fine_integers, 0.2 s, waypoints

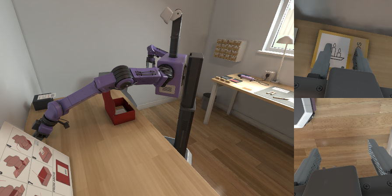R 338 -431 147, 0 0 -100, 81 -59 0, 94. L 573 746 58, 45 49 -75, 73 -68 0, 44. Base. Camera -85 1078 579, 25 -85 -45, -95 -30 3
33834,-43116,14709,-28015,-14214,-41,9364,57298,74632,5774,-24697,-10723,-9413,4358,0,0,0

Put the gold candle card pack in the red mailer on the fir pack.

33972,-43001,14706,-28066,-14196,-10,9364,57399,74726,2916,-24697,-10703,-9417,4358,1,0,1
